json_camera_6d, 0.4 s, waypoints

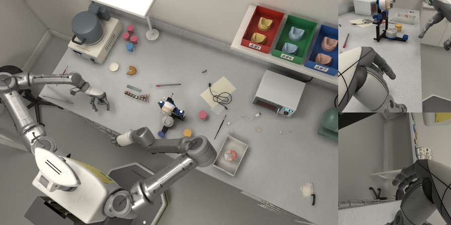R -254 132 1560, -21 -23 95, -89 44 -9, 81, tips 11 2 133, 25 100 136, 7 100 135, -11 100 132. L -397 -20 1653, 12 83 54, -99 9 9, 36, tips 13 -15 134, 16 -87 136, 7 -47 80, -11 -43 71. Base. Camera 1599, -12 -30 -95
{"right": {"position": [-0.254, 0.132, 1.560], "rotation": [0.395, 0.870, 0.295, -0.894, 0.438, -0.094], "gripper": 0.081, "thumb": [0.011, 0.002, 0.133], "index": [0.025, 0.100, 0.136], "middle": [0.007, 0.100, 0.135], "ring": [-0.011, 0.100, 0.132]}, "left": {"position": [-0.397, -0.020, 1.653], "rotation": [-0.024, 0.551, -0.834, -0.992, 0.089, 0.088], "gripper": 0.036, "thumb": [0.013, -0.015, 0.134], "index": [0.016, -0.087, 0.136], "middle": [0.007, -0.047, 0.080], "ring": [-0.011, -0.043, 0.071]}, "base": [0.000, 0.000, 0.000]}

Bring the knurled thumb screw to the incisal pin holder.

{"right": {"position": [-0.256, 0.132, 1.560], "rotation": [0.396, 0.869, 0.295, -0.894, 0.439, -0.093], "gripper": 0.082, "thumb": [0.011, 0.002, 0.134], "index": [0.025, 0.100, 0.136], "middle": [0.007, 0.101, 0.135], "ring": [-0.011, 0.099, 0.132]}, "left": {"position": [-0.400, -0.020, 1.653], "rotation": [-0.024, 0.552, -0.833, -0.992, 0.090, 0.089], "gripper": 0.036, "thumb": [0.013, -0.015, 0.134], "index": [0.016, -0.088, 0.135], "middle": [0.007, -0.047, 0.080], "ring": [-0.011, -0.044, 0.071]}, "base": [-0.018, 0.107, -0.071]}
